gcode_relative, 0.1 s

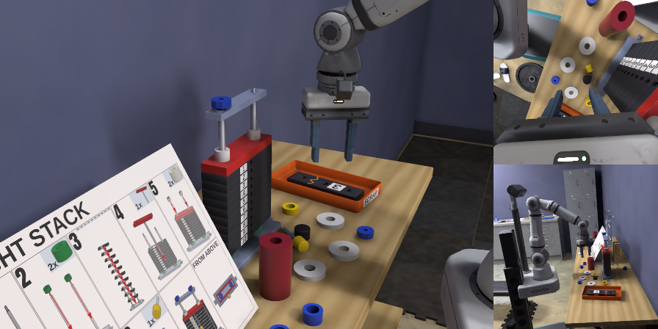R 384 -127 1013, 0 0 -100, 96 27 0, 50. Camera 347 801 1378, 19 -90 -39, -98 -21 0

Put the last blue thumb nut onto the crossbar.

G91 G1 X-11.2 Y-7.6 Z-15.9 A0.2 B0.2 C4.1 S50.1
